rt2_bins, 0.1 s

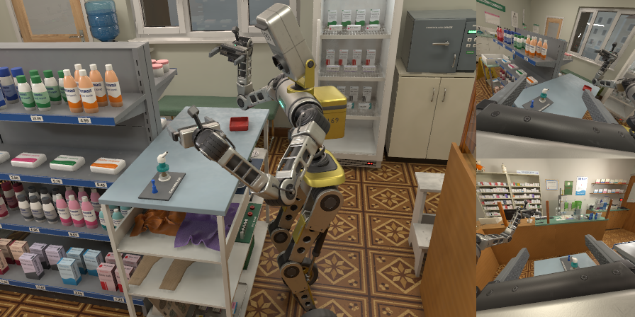R 313 -241 1329, 54 84 -8, 83 -51 22, 110. L 467 317 1275, 32 -94 -7, -95 -32 1, 110. Base. Camera 415 1451 1751, -7 -88 -47, -99 11 -5

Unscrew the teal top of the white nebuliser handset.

0 128 128 128 128 128 128 0 128 128 128 128 128 128 0 128 128 128
